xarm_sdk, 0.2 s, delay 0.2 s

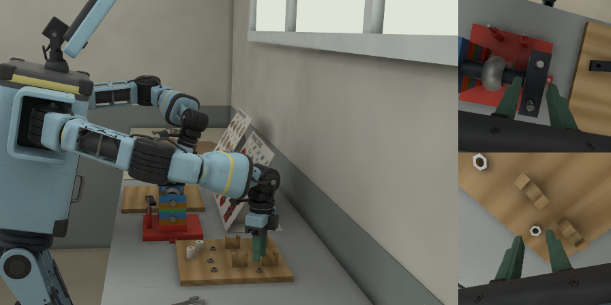R 541 -437 68, -1 -1 -100, 62 78 -2, 31. L 394 34 160, -33 4 -94, 13 99 0, 35. Base. Camera 70 -1742 648, 27 94 -22, 96 -27 3
right.set_servo_cartesian([540.6, -436.9, 67.7, -179.1, -0.1, 141.4])
right.set_gripper_position(238)
left.set_servo_cartesian([394.3, 34.4, 160.0, -179.8, -19.6, 172.3])
left.set_gripper_position(274)
base.move(0.0, 0.0, 0.0)

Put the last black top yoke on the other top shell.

right.set_servo_cartesian([540.3, -437.2, 68.0, -179.1, -0.1, 141.4])
left.set_servo_cartesian([398.1, 72.0, 188.7, -179.8, -19.5, 191.6])
left.set_gripper_position(313)
base.move(0.0, 0.1, 0.0)
